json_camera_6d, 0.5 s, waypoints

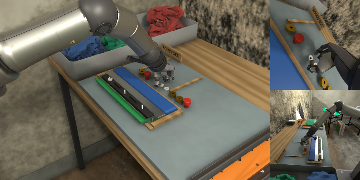R 103 -21 1009, 3 82 57, 66 -44 61, 13, tips 14 22 91, 15 57 92, 5 37 62, -8 34 55. Base. Camera 582, -3 -82 -57
{"arm": {"position": [0.103, -0.021, 1.009], "rotation": [-0.749, -0.358, 0.558, 0.662, -0.439, 0.607], "gripper": 0.013, "thumb": [0.014, 0.022, 0.091], "index": [0.015, 0.057, 0.092], "middle": [0.005, 0.037, 0.062], "ring": [-0.008, 0.034, 0.055]}, "base": [0.000, 0.000, 0.000]}

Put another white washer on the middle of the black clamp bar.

{"arm": {"position": [0.099, -0.037, 0.999], "rotation": [-0.749, -0.357, 0.558, 0.662, -0.440, 0.607], "gripper": 0.013, "thumb": [0.014, 0.022, 0.091], "index": [0.015, 0.057, 0.092], "middle": [0.005, 0.037, 0.062], "ring": [-0.008, 0.034, 0.055]}, "base": [0.000, 0.000, 0.000]}
